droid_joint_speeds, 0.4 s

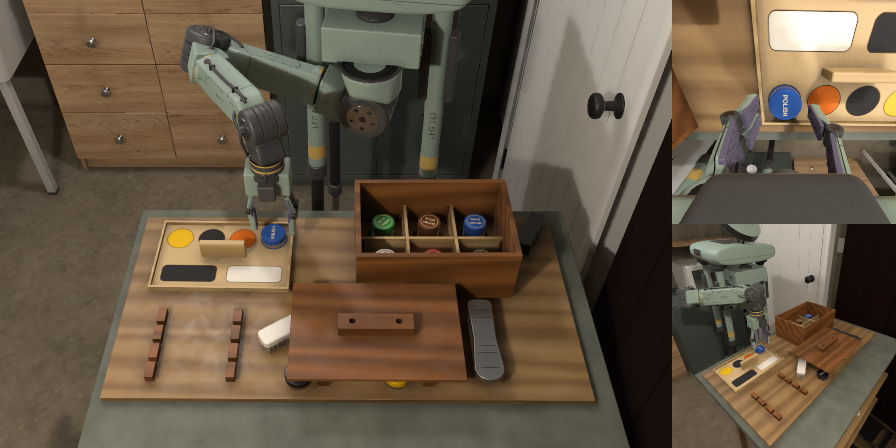R joints 97 102 -67 132 114 -98 31, 511 -153 73, 0 0 -100, 14 -99 0, 62. Torso joints 566. Base. Camera 1466 131 1097, -68 -11 -72, -15 99 -1

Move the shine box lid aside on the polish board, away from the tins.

[-0.36, 0.19, 0.23, -0.32, 0.24, -0.17, -0.32, 0.56, 0.001, 0.000, 0.000, 0.000]
